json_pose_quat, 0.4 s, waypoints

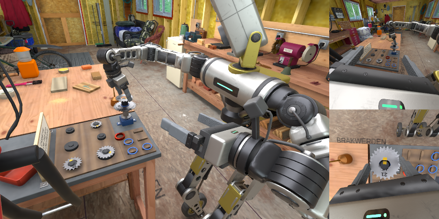R 372 -370 150, -30 -7 -95, -23 97 0, 82. L 374 154 324, 23 -97 -7, -94 -20 -27, 110. Base. Camera 573 421 549, -41 -76 -51, -89 46 2
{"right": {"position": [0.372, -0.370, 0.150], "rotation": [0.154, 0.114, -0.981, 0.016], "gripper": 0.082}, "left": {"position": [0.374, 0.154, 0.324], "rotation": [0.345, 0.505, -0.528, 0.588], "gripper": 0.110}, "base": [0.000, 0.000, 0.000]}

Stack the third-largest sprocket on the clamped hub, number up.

{"right": {"position": [0.372, -0.370, 0.130], "rotation": [0.155, 0.111, -0.981, 0.021], "gripper": 0.074}, "left": {"position": [0.375, 0.154, 0.325]}, "base": [-0.001, 0.000, 0.000]}
